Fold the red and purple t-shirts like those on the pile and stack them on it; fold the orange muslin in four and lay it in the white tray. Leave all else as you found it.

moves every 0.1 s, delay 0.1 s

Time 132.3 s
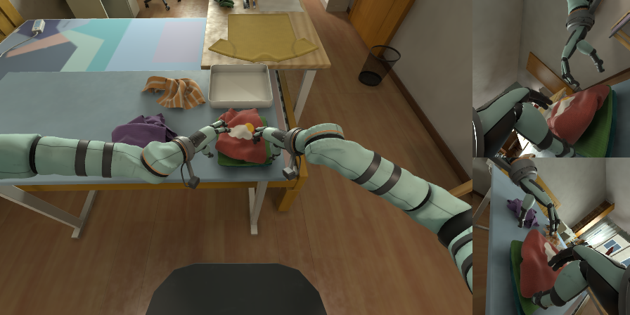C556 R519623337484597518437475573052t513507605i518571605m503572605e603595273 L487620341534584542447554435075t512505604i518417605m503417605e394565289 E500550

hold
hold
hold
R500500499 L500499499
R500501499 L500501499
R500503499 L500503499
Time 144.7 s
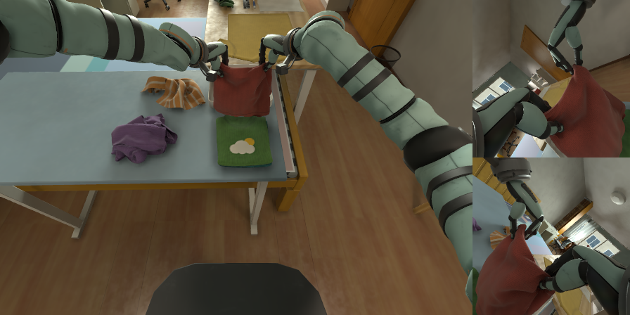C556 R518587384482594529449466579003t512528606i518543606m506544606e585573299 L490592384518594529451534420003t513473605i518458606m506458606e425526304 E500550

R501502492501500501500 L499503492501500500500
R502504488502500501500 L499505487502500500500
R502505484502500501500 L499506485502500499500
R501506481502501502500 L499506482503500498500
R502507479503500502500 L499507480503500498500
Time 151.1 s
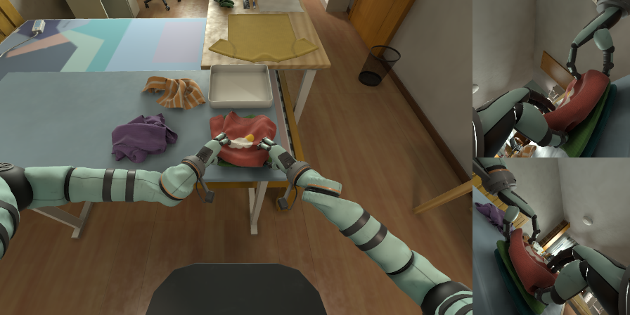C556 R520629335465577554459436565041t512513605i518566605m504566606e596615244 L489630340533577555460564434041t512488605i517434606m503434605e398582285 E500550

R507492485498500499500 L493493484498500501500e491492498
R509490484498500498500 L490491484497500502500
R511489487497499498500 L489488486497501502500
R512487492496498497500 L487487491496503503500
R513485497494495495500 L486486497494505505500
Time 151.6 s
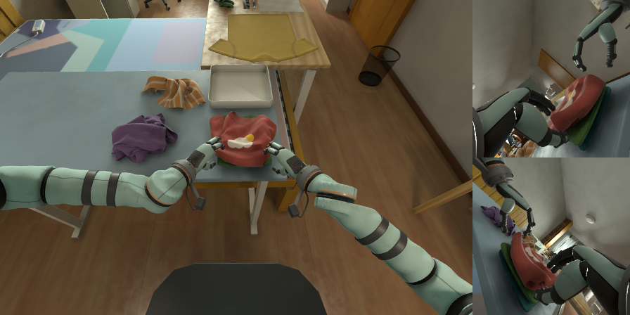C556 R526624329468581549455441567041t512513605i518566605m504566606e604610242 L484625333531581550457559432041t512488605i517434606m503434605e392575283 E500550

R513484501493493494500 L486484501493507506500
R514484503493492494500 L485483502493508506500
R515483504493492494500 L484482502493508506500
R515481505492492494500 L484481502492508507500
R515480508492492493500 L484480504492508507500
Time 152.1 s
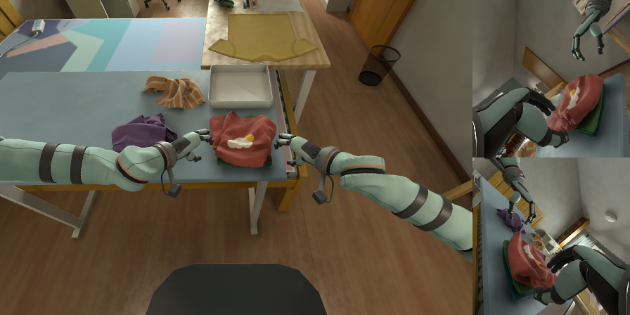C556 R533616330472590534440456567041t512513605i518566605m504566606e620587257 L475617333527590534441544432041t512488605i517434606m503434605e386554284 E500550

R516480511492492493500 L484479507492508506500
R516480514493492494500 L484479509493507506500
R514480515494493495500 L485480509494507506500
R512483514495495496500 L488483508495506505500
R509487511496496497500 L491486507496504503500
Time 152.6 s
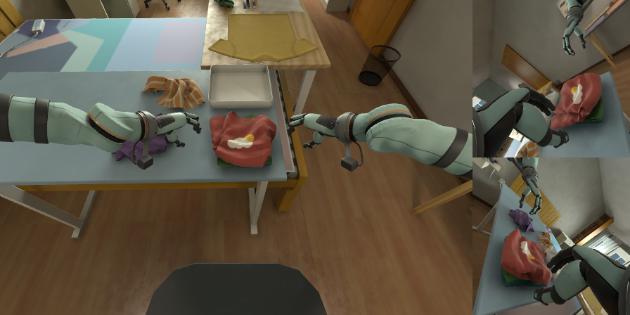C556 R542607338479596520427471562041t512513605i518566605m504566606e624562269 L467607337521596520428529437041t512488605i517434606m503434605e387532284 E500550

R505490507497497498500 L494490505497502502500
hold
R500498500
hold
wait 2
R499499501t500498500i500502501m500502500 L501498502
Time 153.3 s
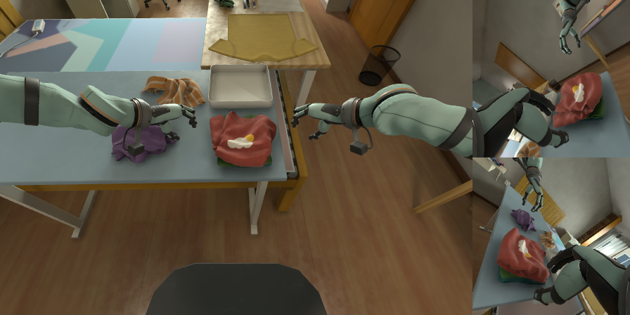C556 R543605340480597516425474561041t512513605i518566605m504566606e624559270 L466605339520597517427526437041t512488605i517434606m503434605e389526284 E500550

R498499504t500497500m500503500 L502499506
R497499508500499500500i500502500 L503500511500501500500
R496500512 L504500515
R495501514500499500500 L506501517500502501500
R495501515501498500500 L507502519
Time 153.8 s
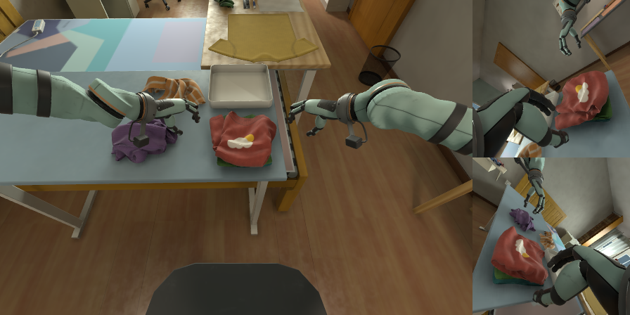C556 R541605345480597516424474560046t512510605i518568605m503569606e621561275 L468606346520597516425525438041t512488605i517434606m503434605e394526289 E500550

R495502515501498500500 L507502519500501500500
R495503514501498500500 L508502518500502500500
R495503514 L508503518
R494504514500499501500 L508504517500501500500
R494505513500498501500 L508505516500502500500
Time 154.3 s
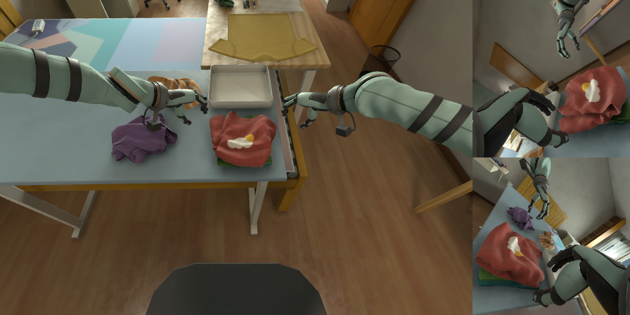C556 R538608354478596515422473557046t512510605i518568605m503569606e615565281 L472608356520597515424525440041t512488605i517434606m503434605e403528296 E500550

R495505513 L509505516
R495505513501499500500 L510505516501501500500
R494505512501498500500 L510505515501502500500
R494506511 L510505514
R494506511501499500500 L510506514500501501500
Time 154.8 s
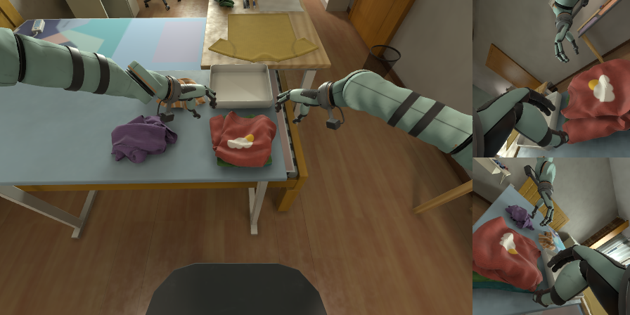C556 R535612361477596515421473554046t512510605i518568605m503569606e609569285 L477612366520597514421525443041t512488605i517434606m503434605e412532301 E500550

R494507512501499501500 L512507514500501501500
R494509512501498501500 L515507514500502500500
R493511512 L516508515
R493511511501499501500 L515509514501501500500
R494512510501499501500 L514511512501501501500
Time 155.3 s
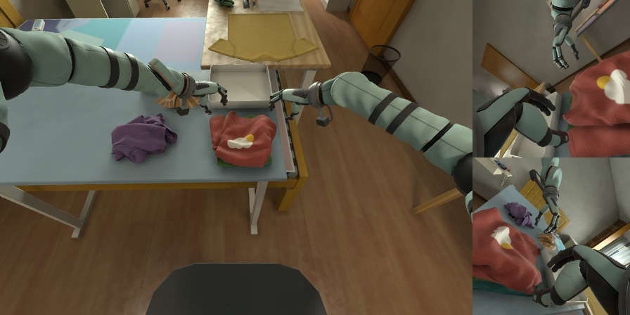C556 R532618368475596515420471552046t512510605i518568605m504569606e601575289 L485617374520597513420524446041t512488605i517434606m503434605e425538306 E500550

R495514508502499501500 L512511509501502501500
R496514504502499501500 L508512506
R497515502501499500500 L504513503500501500500
R498514500 L501514500
R499514499 L500514499
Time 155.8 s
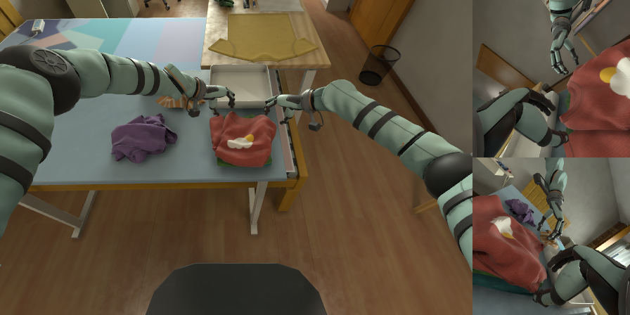C556 R530627371474595516419469550046t512510605i518568605m503569606e594581290 L489625378519597512418523448041t512488605i517434606m503434605e433547308 E500550

R500511499 L500511498
R500507499500500500500 L499507498
L499503499
hold
hold
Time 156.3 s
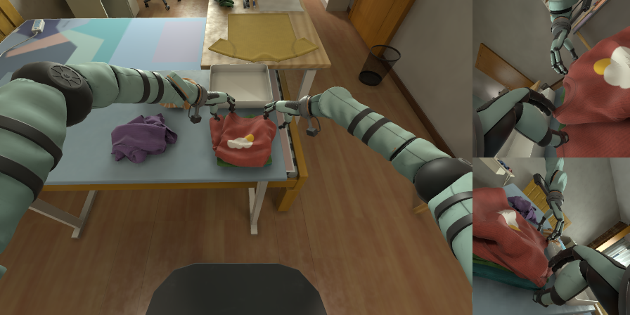C556 R530631371474595516419469550046t512510605i518568605m503569606e593584290 L489629378519597512418523448041t512488605i517434606m503434605e434551308 E500550

R499499498
Re498498502 L499498498
hold
R500497499
L499498497
hold
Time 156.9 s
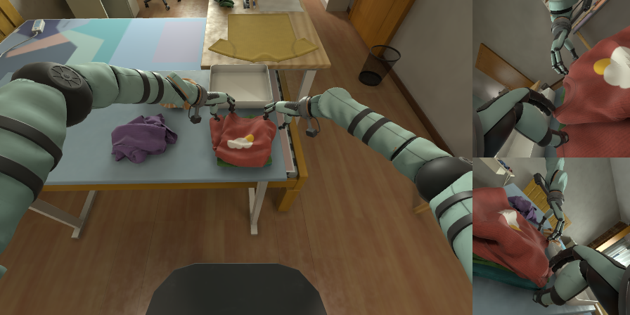C556 R530631371474595516419469550046t512510605i518568605m504569606e593583290 L489629378519597512418523448041t512488605i517434606m503434605e433551308 E500550

hold
L499498499
hold
R499498499501500501500t500505500i500495500m500495500 L500499499501500499500t500495500i500505500m500505500
R498498500502500503500 L501498499502500498500
R498499500502500503500i500495500m500495500 L501498500502500497500t500494500i500506500m500505500
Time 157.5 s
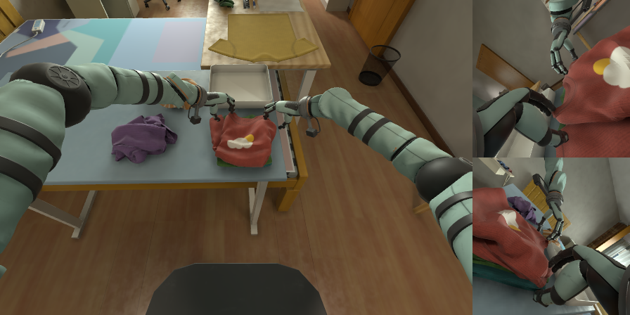C556 R530631372472594517419467549040t512513605i518565605m504565606e593584290 L489629378521597513418525448035t512485605i517437606m503437605e432552307 E500550

R497500500502500503500t500505500i500495500m500494500 L501499500502500496500t500494500i500506500m500505500
R497499500502500503500t500505500i500495500m500495500 L502499499503500495500t500494500i500506500m500505500
R497499500i500495500m500494500 L502499499503500495500t500494500i500506500m500505500
R497499500t500505500i500495500m500494500 L502499500503500495500t500494500i500506500m500505500
R497499500t500505500i500495500m500494500 L502499500503500495500t500494500i500506500m500505500
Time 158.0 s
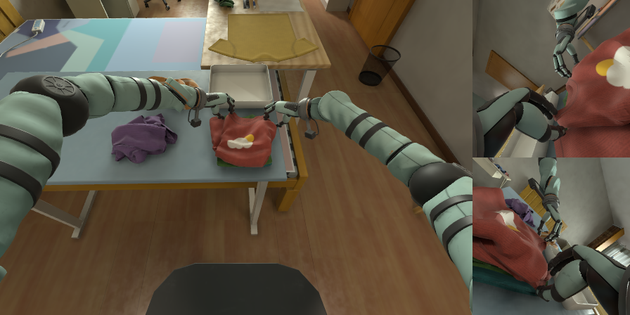C556 R529632373468593519421463548027t513519605i518558605m504558606e591586289 L491629379528594518421534449019t513477605i517446606m503444605e429557306 E500550

R497499500t500506500i500495500m500494500 L502498500503500496500t500494500i500506500m500505500
R497499500t500506500i500495500m500494500 L501499500t500494500i500506500m500506500
R497499500t500506500i500495500m500494500 L501499500t500493500i500506500m500506500
R497499500t500506500i500495500m500494500 L502499500t500493500i500507500m500506500
R497499501t500506500i500495500m500494500 L502499499t500493499i501507499m500506500
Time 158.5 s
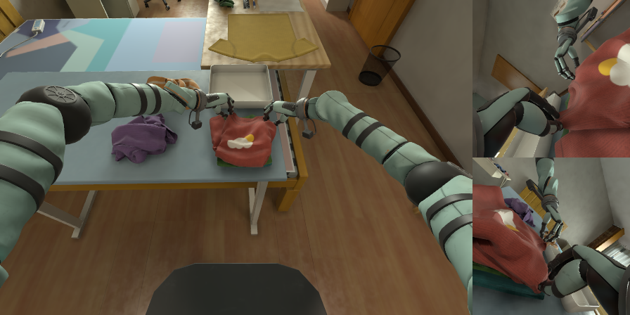C556 R527632373468593519421463548010t513527605i518551605m504549606e590586290 L492630380532593520422538450002t513468605i517454606m503452606e429560306 E500550

R497499500t500506500i500494500m500494500 Lt500493499i501507498m500506499
R498499499t500507500i500494500m500494500 Lt500493499i500506498m500506499
Rt500507499i500494499m500494499 Lm500506499
Rt500508499i500493499m500494499 Li499501500m501500500
R499498499t500509499i500493498 Lt502484495i498510496m501504498
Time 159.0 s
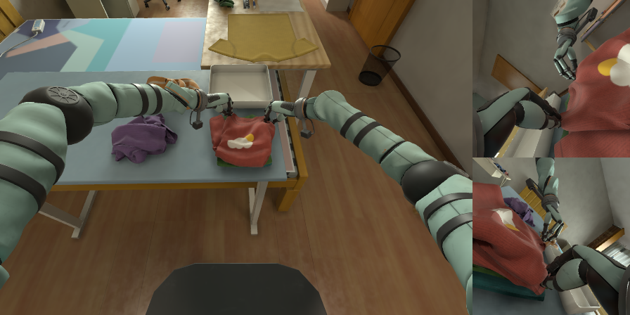C556 R527632374468593519421463548000t512533606i518546606m504540605e589586290 L492630380532593520422538450000t512464606i518457606m503459605e430560306 E500550

Rt500505499i500495499m500499500 Lt503473489i497517492m501508496
Rt502516494i498489496m500496498 Lt505467483i497523488m501511494
Rt503528488i497481491m501492495
Rt505536483i497476488m501489494 Lt506471484m502510495
hold
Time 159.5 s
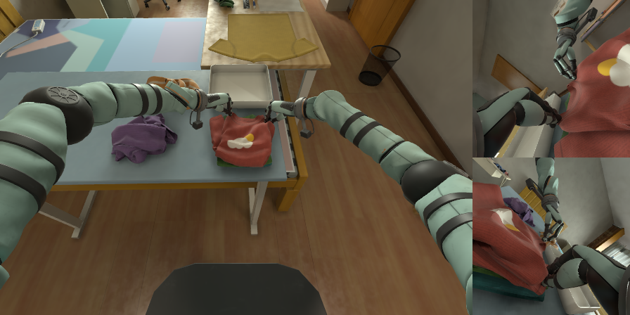C556 R526632374468593519421463548000t512535606i518545606m503536604e589586290 L492630380532593520422538450000t512457604i518459605m503460605e430560306 E500550

hold
Lm501511494
hold
hold
Lm501510494
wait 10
L499498498499500501500t505474486i496519490m501509495
L499498498499501501500t503487494i498508496m500499499
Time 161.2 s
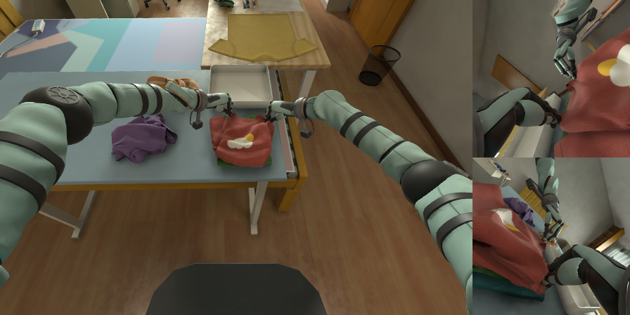C556 R526632374468593519421463548000t512536606i518546607m504535604e589586290 L492630380531593520422537450000t512457604i519459605m503461605e430559306 E500550

L499498498499502502500t501511501i500489501m499483502
L498497499499502503500t501528502i500480501m499475501
L497496499498503504500t502529501i501477500m500481500
L497497498497503505500i499482500m501488499
L498497498498503505500t500511499i499491499m501494499
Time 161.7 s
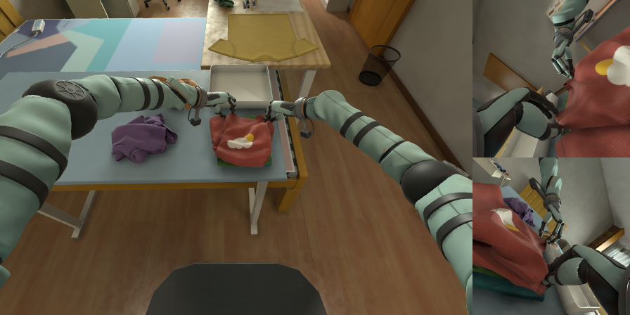C556 R526632374468593519421463548000t512536606i518546607m504535604e589586290 L491629380526595515417530453032t513482605i519438606m503439606e434556307 E500550

L498497498498504505500
L497496498497504505500
L497496497497503505500
L497496498498503504500
L498497498498503504500
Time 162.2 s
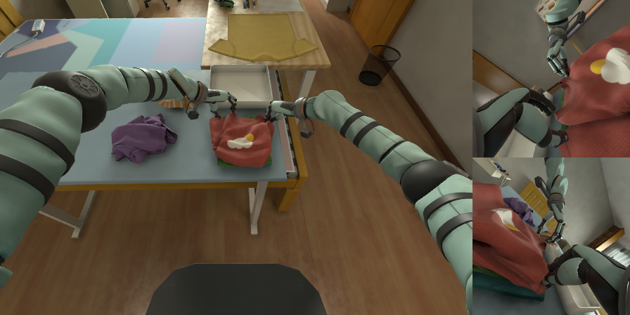C556 R526632374468593519421463548000t512536606i518546607m504535604e589586290 L490629379519598509412521457040t512487605i518435605m503435605e438554308 E500550

hold
L498498498499501502500
hold
hold
hold
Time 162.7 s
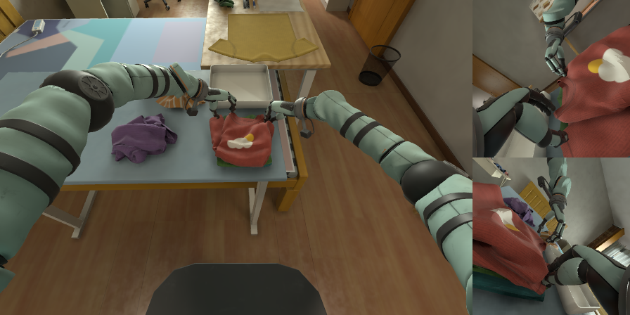C556 R526632374468593519421463548000t512536606i518546607m504535604e589586290 L489629379516599507411517459040t512487605i518435605m503435605e440554308 E500550

L500499498
L500501498
L499502498
L499502497
L499502497
L499502498
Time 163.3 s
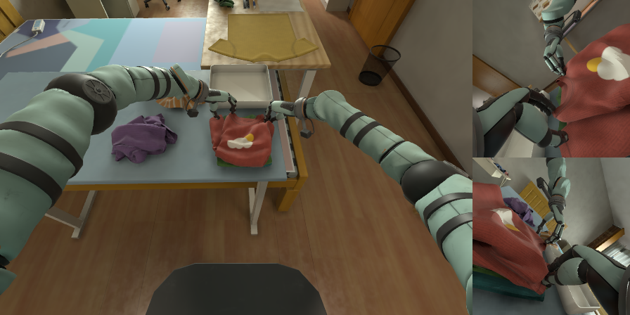C556 R526632374468593519421463548000t512536606i518546607m504535604e589586290 L489630379516599507410517459040t512487605i518435605m503435605e441556308 E500550

L499502498
L499502498
hold
L500499498
hold
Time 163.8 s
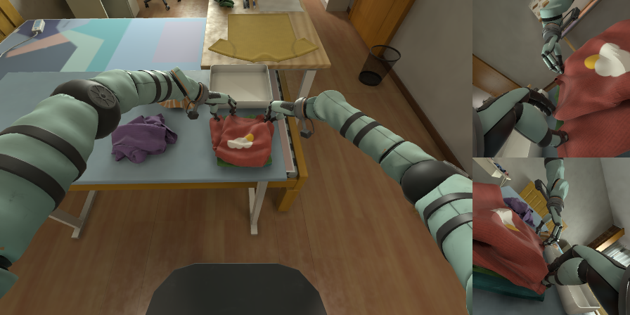C556 R526632374468593519421463548000t512536606i518546607m504535604e589586290 L489632379516599507411517459040t513487605i518435605m503435605e442558307 E500550

hold
L500498498501500499500t500496500i500502500m500503500
L501498499501500498500t500494500i500505500m500505500
L502498499502500497500t500494500m500505500
L502498499502500497500t500495500i500504500m500505500
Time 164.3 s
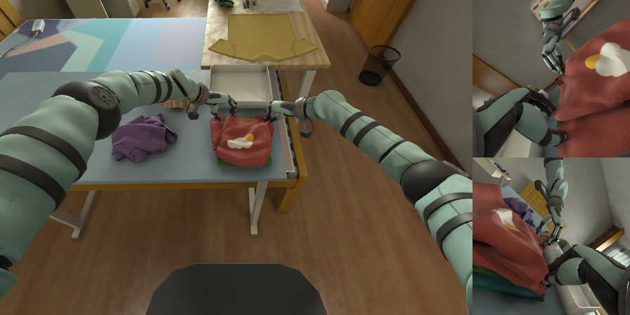C556 R526632374468593519421463548000t512536606i518546607m504535604e589586290 L490632379518598508411519459033t513483605i518437605m503438605e441559307 E500550

L502498499502500496500t500495500i500504500m500505500
L502498498502500495500t500496500i500504500m500505500
L501499498502500495500t500496500i500504500m500505500
L501499499502500495500t500495500i500504500m500505500
L502498499502500496500i500504500m500505500
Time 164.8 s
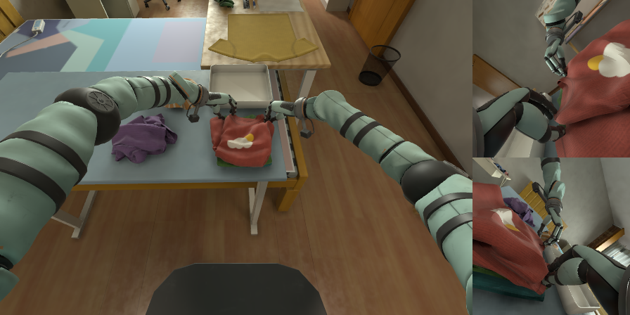C556 R526632374468593519421463548000t512536606i518546607m504535604e589586290 L492632380525596511413528460021t513477605i518443605m503445605e440562306 E500550

L502499498t500496500i500504500m500505500
L502499498t500495500i500504500m500505500
L502498499t500495500i500504500m500505500
Lt500495500i500504500m500505500
Lt500495500i500504500m500505500
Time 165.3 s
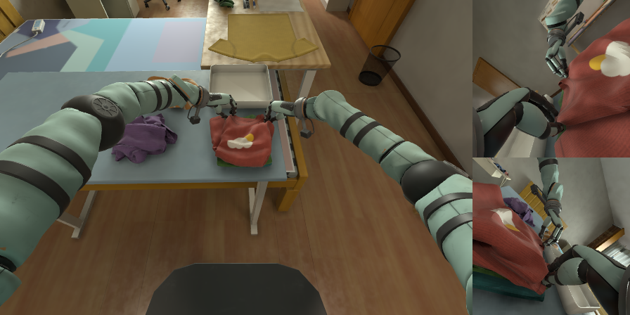C556 R526632374468593519421463548000t512536606i518546607m504535604e589586290 L493632381528595512413530460008t513471605i517449605m503452605e442564306 E500550

Lt500495500i500505500m500506500
Lt500494500i500505500m500506500
Lt500494500i500505500m500506500
Lt500494500i500505500
Lt500493499i500507499
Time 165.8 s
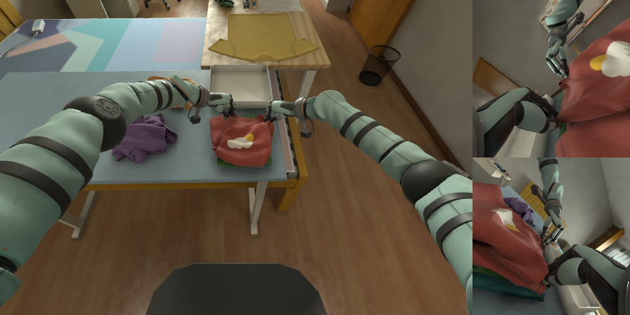C556 R526632374468593519421463548000t512536606i518546607m504535604e589586290 L493632381528595513413530460000t513466606i518454606m503460606e442564306 E500550

Li500508498
Lt500488496m501503498
Lt502476491i498514494m501507496
Lt504466484i497521490m501510494
Lt505463481i497523488m501510493
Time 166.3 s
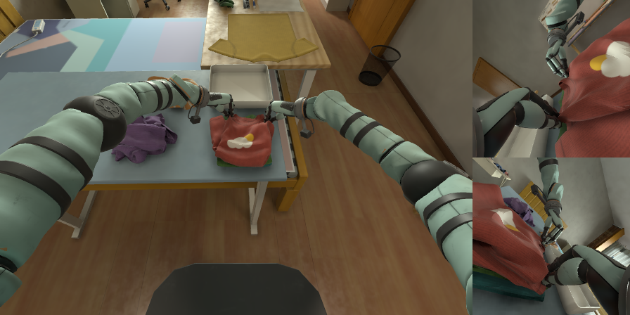C556 R526632374468593519421463548000t512536606i518546607m504535604e589586290 L493632381528595513413530460000t512465606i517454606m504463605e442564306 E500550

Lt505464482m501509494
R500497499 L499496497
R499494499 L499494497
R499490499 L499490497500499499500
R498487499 L499486498
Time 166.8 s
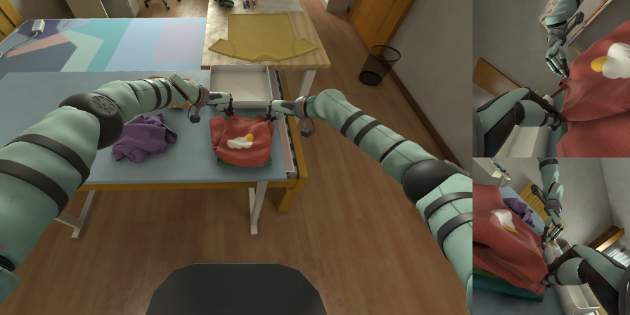C556 R526630374468593519421463548000t512536606i518546607m504535604e589585291 L493630381528595513414531460000t513463605i519453607m504467603e440562306 E500550

R497486500 L498485498500499500500
R496485501 L498485498500498500500
R495487502 L496487498500498500500
R493491502 L496490498500499500500
R490493503 L492494499500499500500
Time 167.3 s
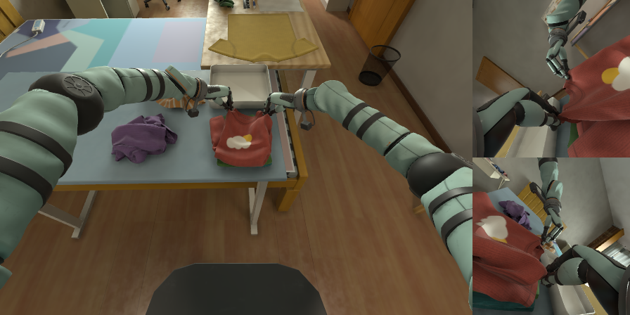C556 R524625375468593519421463548000t512536606i518546607m504535604e589582292 L492624381528595514415531457000t513462605i519453607m504467603e435554308 E500550

R487494504 L487495500500498500500
R485496504 L485496501500498500500
R485497504 L486497501500498500500
R489499504 L489499501
R494503503 L493502500
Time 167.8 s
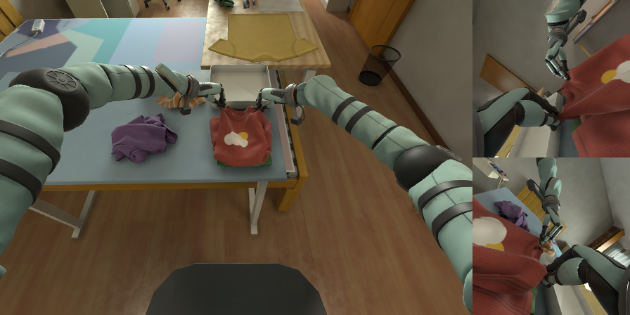C556 R517624378468593519421463548000t512536606i518546607m504535604e583582296 L485623382527595515416531455000t513462605i519453607m504467603e431553307 E500550

R497506502 L497507500
R498509501 L498510500
R499509501 L499509499
R499507500 L499507498
R500504499 L499503499
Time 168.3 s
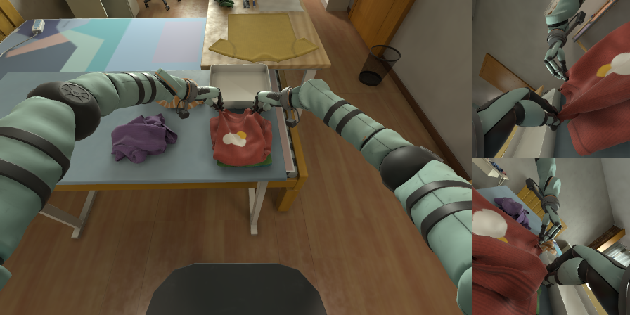C556 R516629380468593519421463548000t512536606i518546607m504535604e578584296 L484629383527595514416531455000t513462605i519453607m504467603e434559306 E500550

L500500498
hold
hold
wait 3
R499497498
hold
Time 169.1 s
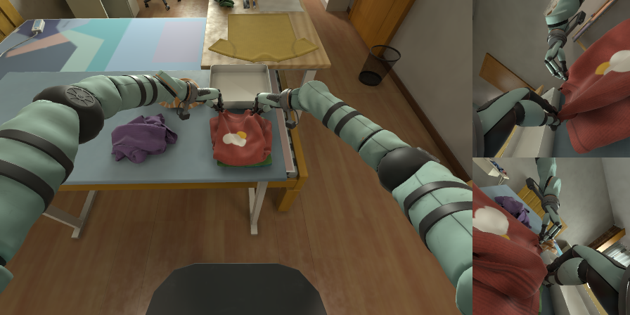C556 R516629380468593519421463548000t512536606i518546607m504535604e578584296 L484629383527595515416531455000t513462605i519453607m504467603e434560306 E500550

hold
R500498498
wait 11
R500495498 L500495497
R500492497 L500492497
R501488496500500499500 L501488495
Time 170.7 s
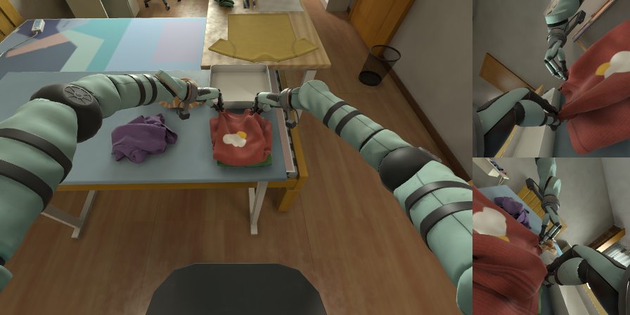C556 R516628379468593519421463548000t512536606i518546607m504535604e579584296 L484628383527595515416531455000t513462605i519453607m504467603e433558307 E500550

R501485495e508490503 L501485494
R501484493499500499500 L501484492
R501485492 L501485490
R501488491499500499500 L501488489
R501491489 L501491488
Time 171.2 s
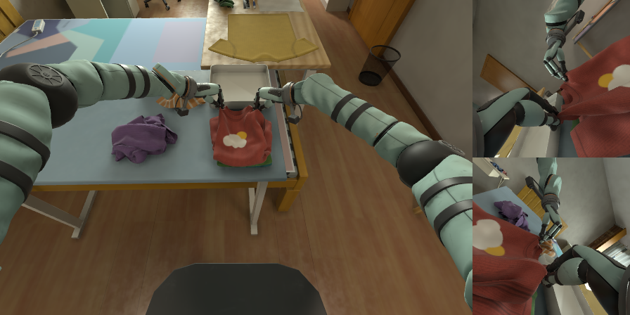C556 R517621376470594518420465549000t512536606i518546607m504535604e586579296 L485621379527595515416531455000t513462605i519453607m504467603e427549307 E500550

R501494486 L501494485
R502495483 L500494483
R501495481 L500494482
R501496481 L501496481
R501497483 L501498482
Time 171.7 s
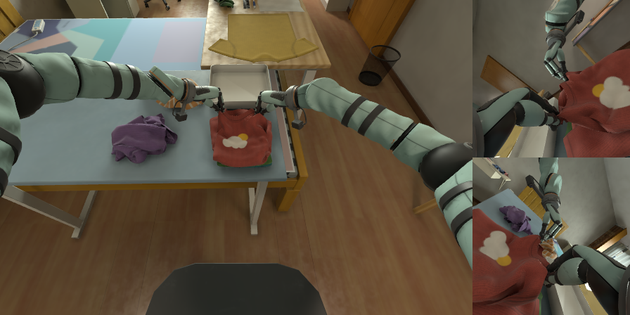C556 R518619368470594518420465549000t512536605i518546607m504535604e594577293 L485619371527595515416531454000t513462605i519453607m504467603e419544305 E500550

R500499484 L500500484
R499503486 L500503485
R500506487 L500506486
R500508488 L500508488
R500509490 L500509490
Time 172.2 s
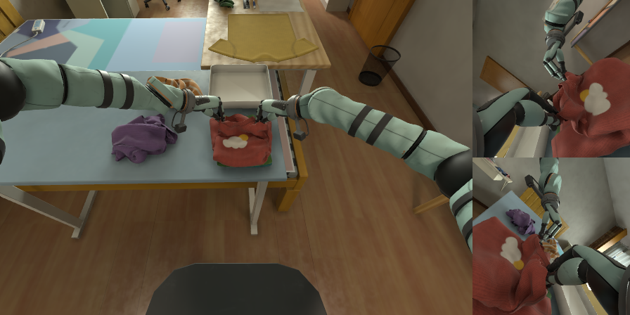C556 R518622361470594518420465549000t512536605i518546607m504535604e599578289 L486622364527595515416531455000t513462605i519453607m504467603e414546303 E500550

R499508493 L500508493
R499505495 L500505495
R500502496
L500499498
hold
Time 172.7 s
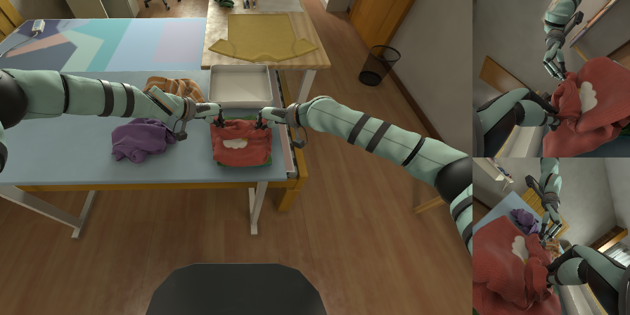C556 R518625359470594518420465549000t512536605i518546607m504535604e599580288 L486625362527595515416531455000t513462605i519453607m504467602e413548303 E500550

hold
Li496525488
hold
L500499499
L500499500
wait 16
Rt503527487i498480491m500498497 Lt503474487i497520491m500500499
R500498499t501507496i499496497m499511501 Lt501493497i498505497m499491502
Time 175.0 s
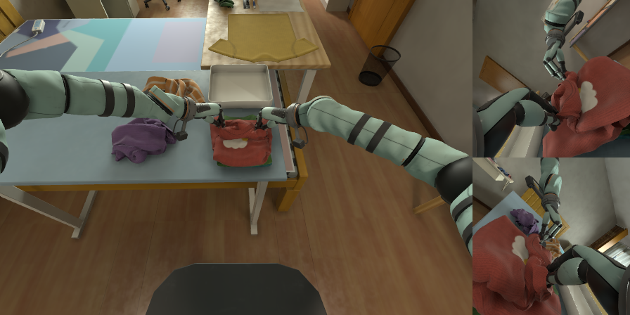C556 R518625359470594518420465549000t512536605i518546607m504535604e599580288 L486625362527595515416531455000t513461605i519453607m504467602e413548303 E500550

Rt501489500i500511500m499523504 Lt500516500i499490499m498476503
Rt501483500i500514500m500522502 Lt501519500i499490498m498476503
Rt501479499i500516499m501513500 Lt501520499i499487498m499479503
Rt500487499i500509499m501508499 Lt500514499i500492499m501490500
Rt500494499i500503499 Lt499507500i500496500
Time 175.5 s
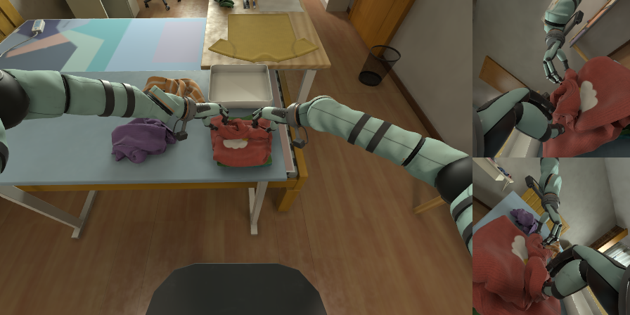C556 R518625359470594518420465549028t513518604i518561606m504558605e599580288 L486625362527595515416531455026t513479604i517439605m502441605e413548303 E500550

Rt500499500i500499500m500503500 Lm501498500
hold
Li500501500
L500498499t500499500
R500498499 L500497499
R500497499 L499497499
R500496499 L499497499
